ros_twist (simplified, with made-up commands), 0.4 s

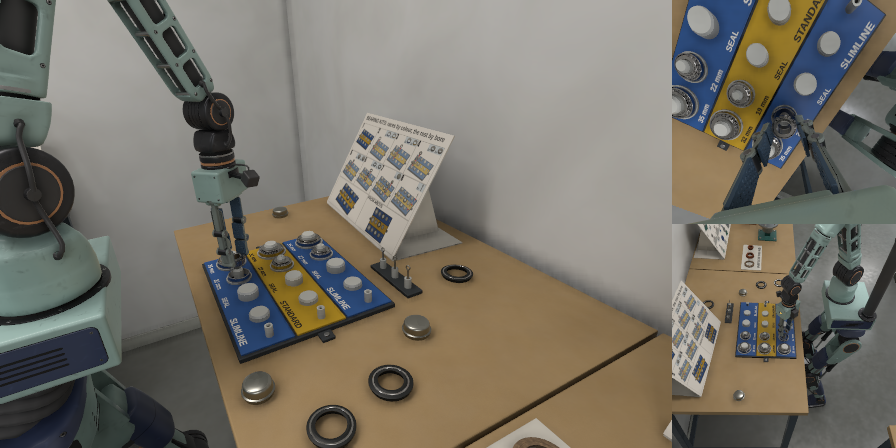R 308 163 65, 0 0 -100, -71 -70 0, 40. Base. Camera 188 -591 435, 39 83 -40, 89 -45 -6

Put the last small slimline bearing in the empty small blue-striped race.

twist: {linear: {x: -0.001, y: -0.001, z: -0.008}, angular: {x: 0.00, y: 0.00, z: 0.00}}
gripper: {position: 0.030}
cmd_vel: {linear: {x: 0.000, y: 0.000}, angular: {z: 0.000}}
